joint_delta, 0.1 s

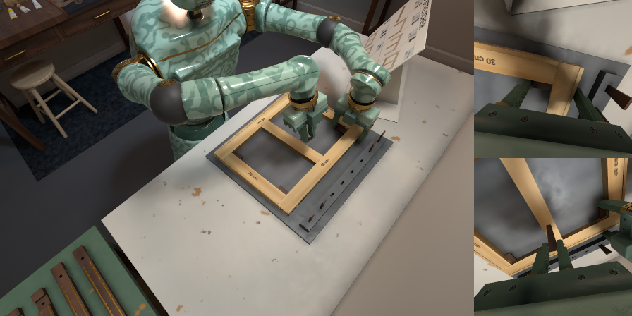R joints 132 12 -102 82 -103 91 -127, 616 -4 104, 21 10 -97, 19 97 14, 17. L joints 108 21 -80 66 -138 121 93, 669 152 23, 0 1 -100, 100 0 0, 83. Torso joints 131. Base. Camera 835 -447 688, -44 36 -82, 70 71 -7

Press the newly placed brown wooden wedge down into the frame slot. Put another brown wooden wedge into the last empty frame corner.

R500500500501500500500483 L523500496499507519490500 B500500500
